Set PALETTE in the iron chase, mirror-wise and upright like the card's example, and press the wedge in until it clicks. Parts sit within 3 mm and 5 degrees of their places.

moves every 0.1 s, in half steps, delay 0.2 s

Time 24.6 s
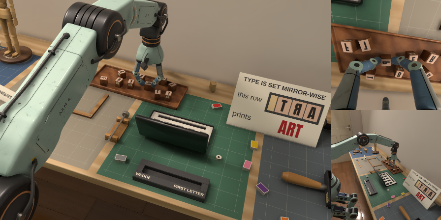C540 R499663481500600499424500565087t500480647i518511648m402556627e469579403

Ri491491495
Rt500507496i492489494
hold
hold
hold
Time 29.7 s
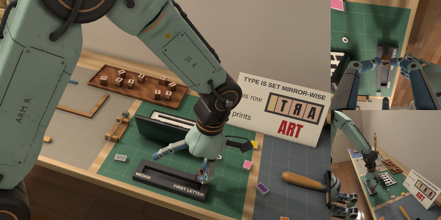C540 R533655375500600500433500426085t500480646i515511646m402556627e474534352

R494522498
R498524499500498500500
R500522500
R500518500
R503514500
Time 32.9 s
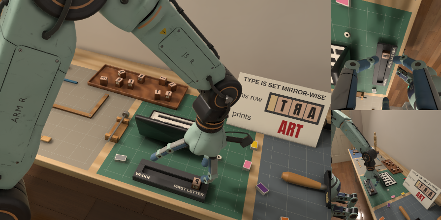C540 R532646376500600500444500417095t500473647i523514646m402556627e467530349

R456448584499450502500
R451468594499446502500
R450484598502444501500
R450496598502442501500
R452502599502438501500
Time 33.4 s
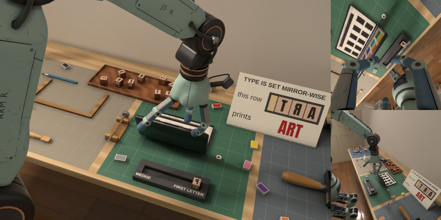C540 R520631397501600499488499401095t500473647i523514646m402556627e460528350

R452510599502438501500
R454514596502438501500
R456518594502438501500
R456520594502440501500
R454522596502438501500
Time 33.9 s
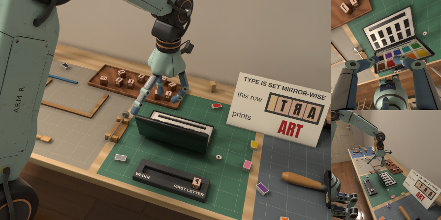C540 R507632424501600499546499411095t500473647i523514646m402556627e462534362

R454524593502440501500
R454526596502440501500
R454530596502440501500
R456532594502444501500
R454532596503446500500
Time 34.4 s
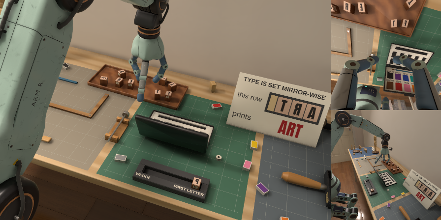C540 R495639450500600499587499451095t500473647i523513646m402556627e463545379

R455536599503450500500
R456538597502454501500
R459540590502460501500
R465538576503468500500
R474532553503478500500
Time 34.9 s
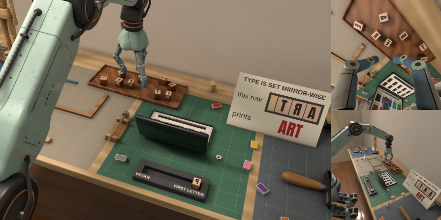C540 R482648477500600499600500497095t500473647i523513646m402556627e460565399

R482526537502486501500
R491518521500492500500
R497510510
R499504502
hold
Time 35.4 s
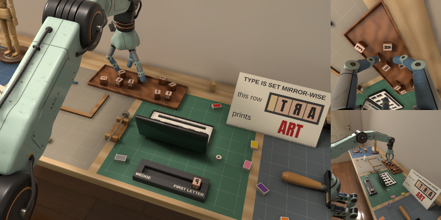C540 R477655488500600499599500514095t500473647i523513646m402556627e459577406

hold
hold
R500500503
R499502504
R493506510502502501500
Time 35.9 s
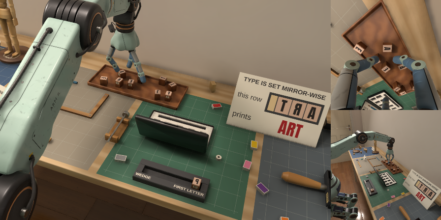C540 R477655488500600500599500513095t500473647i523513646m402556627e459577406

R491512516
R491518518500502500500
R491524516500502500500
R494526511
R498522503
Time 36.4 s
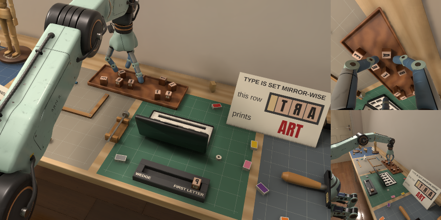C540 R475659492500600500599500512095t500473647i523513646m402556627e458583408

R500514500
R501506498
hold
hold
hold
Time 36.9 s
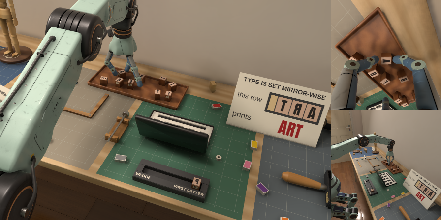C540 R475663492500600500599500512095t500473647i523513646m402556627e458585409

Rt500508500i493496501
hold
Ri494497500
Rt500503499i496498499
R500502500t500504499i495496498
Rt500505498i494494497
Rt500506497i493492496
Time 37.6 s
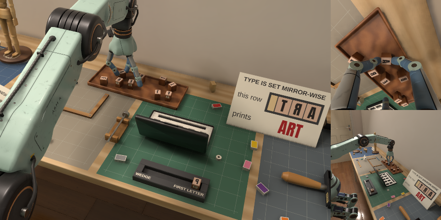C540 R475663493500600500599500512087t500480647i518512648m402556627e458585409

Rt500507497i492491495
Rt500507497i491489494
Rt500507497i491488494
hold
hold
R500496500
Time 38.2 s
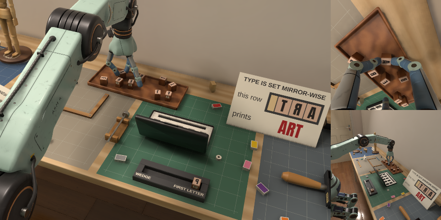C540 R475663492500600500599500512086t500480647i517511647m402556627e458585409

R500490500
R500476500
R502462497
R510450477
R521442453500496500500
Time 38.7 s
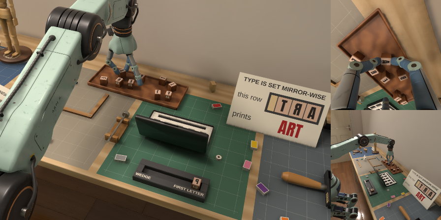C540 R475659492500600500599500512086t500480647i517511647m402556627e458583408

R533436427500492500500
R541438410500488500500
R545444401500486500500
R547448395497486500500
R547452392497484500500
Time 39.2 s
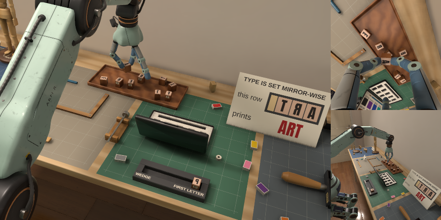C540 R483643475500600501598500519086t500480647i517511647m402556627e461556391

R547456392498482499500
R549458389498482499500
R551462388497482500500
R551470388497480500500
R551474390497480500500
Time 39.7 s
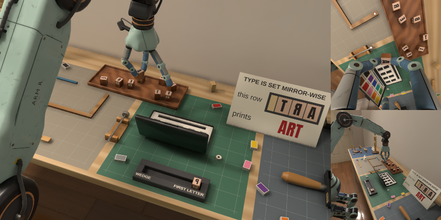C540 R495631445500600501594500534086t500480647i517511647m402556627e461537369

R553478387497480500500
R551486388498482499500
R551494388498482499500
R552502386497482500500
R553516384497482500500
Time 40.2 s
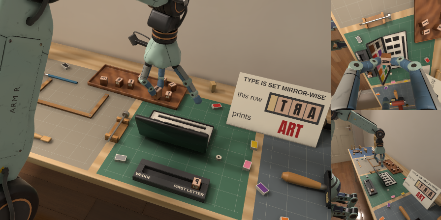C540 R509626414500600501586500550086t500480647i517511647m402556627e458528351

R551532390498482499500
R546554400498484499500
R540572415498486499500
R529584442498490499500
R518584463497492498500
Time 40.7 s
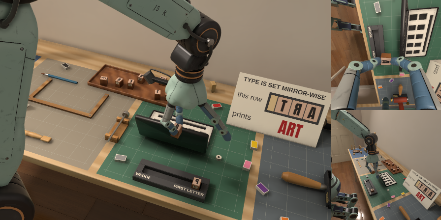C540 R521635384499600501577500564086t500480647i517511647m402556627e460527347

R508568483498494499500
R502550494498496499500
R501530498
R500516500
R500506500500500500500
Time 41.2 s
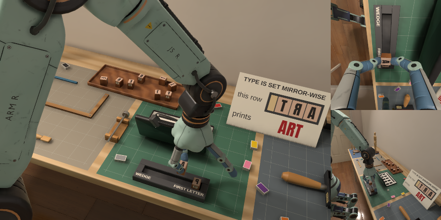C540 R525653377500600499573501569086t500480647i517511647m402556627e469531351

hold
hold
R503502500
R506504499
R508510499499498502500
R512516497
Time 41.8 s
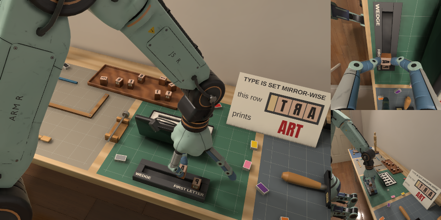C540 R525655377500600499573501569086t500480647i517511647m402556627e470532351

R514522495
R511522496498498499500
R507520498
R503518500500500500500
R503516500
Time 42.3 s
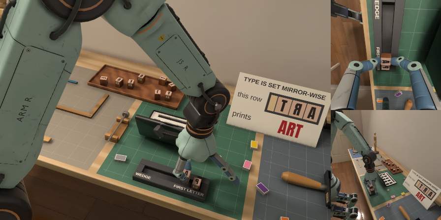C540 R528659376499600498571502570086t500480647i517511647m402556627e475535354

R504516498
R508510496
R512504497
R510502497
R507502498
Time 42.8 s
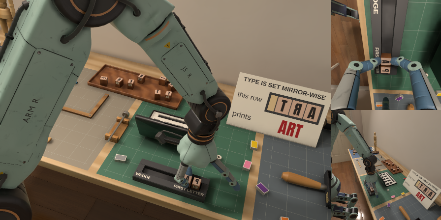C540 R530663376499600498572502570086t500480647i517511647m402556627e477536355

hold
hold
hold
Rt500491500i508504500
Rt500486500i511506500
Rt500483499i510506499
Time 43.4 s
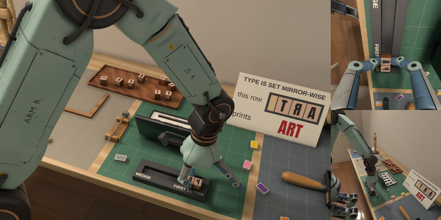C540 R531663375499600498572502570087t500479647i517511646m402556627e478537355

Rt500494500i505504500
Rt500504500i499499500
Rt500508501i497498501
Rt500507500
hold
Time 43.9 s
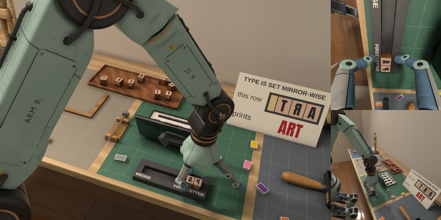C540 R531663375499600498572502570098t500470647i525515646m402556627e478537355

Ri499499500
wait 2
R500496500
R500490500
R500478500
R500464500500498500500
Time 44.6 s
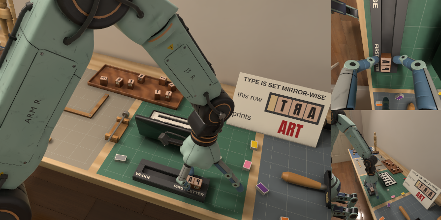C540 R531663375499600498572502570095t500474646i523514647m402556627e477536354

R498444506500484500500
R495430514499468502500
R490420530499454502500
R485420546502442501500
R481430561502432501500
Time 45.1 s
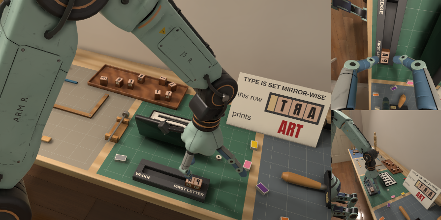C540 R530649377499600498559502581095t500474646i523513647m402556627e469531351

R477444570502426501500
R475460576500426503500
R472470579500424503500
R471482581502420501500
R473490582502418501500
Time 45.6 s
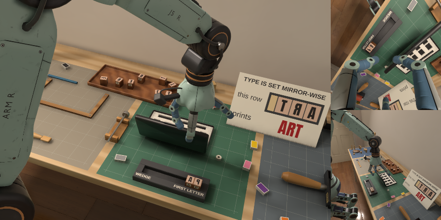C540 R524633395499600498497502600095t500474646i523513647m402556627e463530352

R474498581503418502500
R473502578503420502500
R472508579502418501500
R472512579503418500500
R473516578503420500500
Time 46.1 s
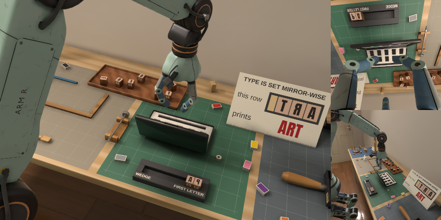C540 R517631417499600498427501569095t500474646i523513647m402556627e465534361

R473518578502418501500
R473522575502420501500
R473526578503422500500
R472530579503422500500
R473536578502424501500
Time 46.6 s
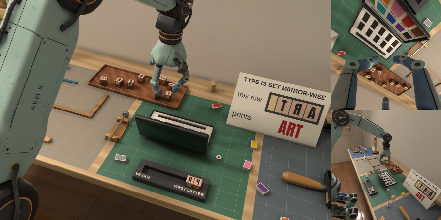C540 R509636439500600499400500498095t500474646i523513647m402556627e467542373

R472542579502428501500
R472544577503434500500
R475544569503444500500
R482544557503456500500
R488538539503470500500
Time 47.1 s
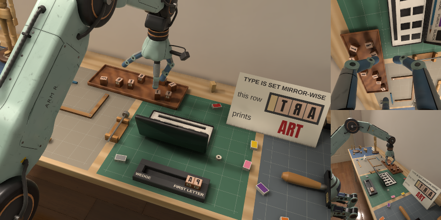C540 R502647461500600499424499435095t500474646i523513647m402556627e468556389

R491532526502480501500
R496520512502488501500
R499512504
hold
R498502499500500500500
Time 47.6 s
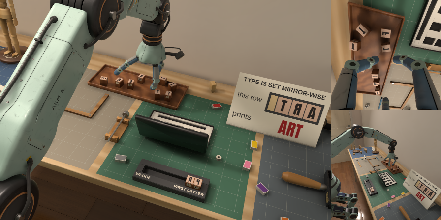C540 R499655469500600500440500420095t500474646i523513647m402556627e469563394

hold
R501500498
hold
hold
hold
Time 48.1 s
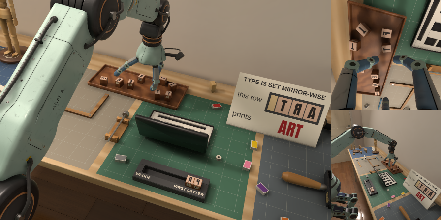C540 R499655469500600500440500420095t500474646i523513647m402556627e469563394

R506502499
R512506497
R518512496
R519518495501502498500
R518524496
R511524498
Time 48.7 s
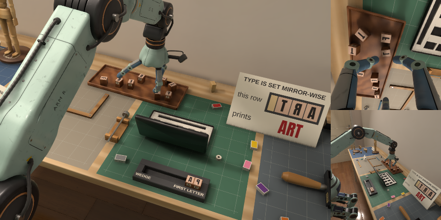C540 R503658468500600500440500420095t500474646i523513647m402556627e470564394

R503520500
R498514499
R500508500
hold
hold
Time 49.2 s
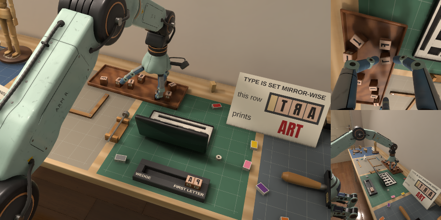C540 R504663468500600500440500420095t500474646i523513647m402556627e471566395

hold
Rt500507500i493496500
hold
Rt500506500
Rt500503500
Rt500505500i495496499
Rt500506499i494494498
